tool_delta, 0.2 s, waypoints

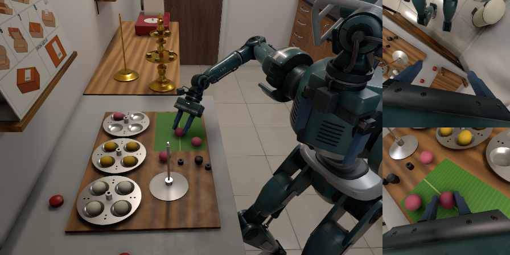R -26 691 957, -38 74 -56, -83 0 56, 39. L 264 338 444, 0 100 0, 44 0 -90, 110. Base. Camera 729, 2 58 81, 100 -3 0

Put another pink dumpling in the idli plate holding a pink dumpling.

R509504493500500501495 L500500500 B499500500
